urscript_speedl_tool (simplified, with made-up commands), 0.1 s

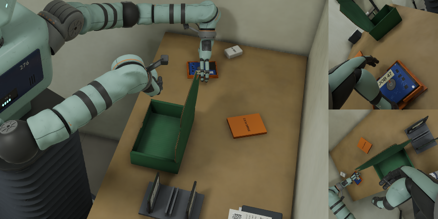R -19 883 910, 14 25 96, 22 94 -27, 30, tips 12 18 104, 17 61 105, 3 60 105. L 143 1193 1250, -4 100 -1, -3 1 100, 81, tips 13 29 92, 18 -106 93, 3 -107 94. Base. Camera 1211, 0 75 66, 100 0 0

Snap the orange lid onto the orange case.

right: speedl(in_tool([0.000, 0.000, 0.000, 0.00, 0.00, 0.00]), a=5)
right: rq_move(161)
right: set_thumb([0.000, 0.000, 0.000])
right: set_index([0.000, 0.000, 0.000])
right: set_middle([0.000, 0.000, 0.000])
left: speedl(in_tool([-0.029, -0.060, -0.130, 0.00, 0.00, 0.00]), a=5)
left: rq_move(0)
left: set_thumb([0.001, -0.010, 0.001])
left: set_index([0.000, 0.034, 0.018])
left: set_middle([0.000, 0.029, 0.018])
set_base([0.000, 0.000, 0.00])
